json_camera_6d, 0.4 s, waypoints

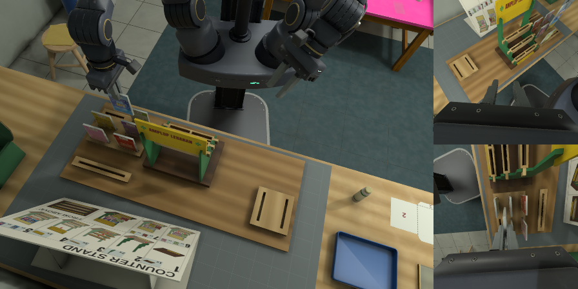R -276 -140 818, -5 48 88, -30 83 -47, 5. L 156 -147 771, -52 63 57, -50 -77 39, 31. Base. Camera 874, 5 -48 -88
{"right": {"position": [-0.276, -0.140, 0.818], "rotation": [0.953, 0.284, -0.105, -0.300, 0.832, -0.467], "gripper": 0.005}, "left": {"position": [0.156, -0.147, 0.771], "rotation": [-0.690, 0.085, -0.719, -0.504, -0.769, 0.393], "gripper": 0.031}, "base": [0.000, 0.000, 0.000]}

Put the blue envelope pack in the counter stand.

{"right": {"position": [-0.145, -0.092, 0.762], "rotation": [0.953, 0.282, -0.108, -0.299, 0.832, -0.467], "gripper": 0.000}, "left": {"position": [0.156, -0.147, 0.771], "rotation": [-0.690, 0.085, -0.719, -0.504, -0.769, 0.393], "gripper": 0.031}, "base": [0.000, 0.000, 0.000]}
